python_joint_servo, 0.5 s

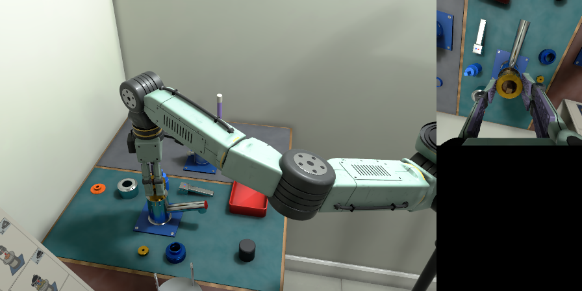R joints -50 106 87 65 -104 -99 -45, 826 173 957, 0 0 -100, -47 88 0, 46. Torso joints 618. Camera 414 727 1583, 32 -73 -61, -92 -40 0
arm.servo_j([-0.867, 1.853, 1.526, 1.130, -1.811, -1.729, -0.779])
arm.gripper.move(0.046)
torso.move(0.618)

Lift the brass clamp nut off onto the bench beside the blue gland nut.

arm.servo_j([-0.924, 1.908, 1.436, 1.168, -1.840, -1.818, -0.488])
arm.gripper.move(0.037)
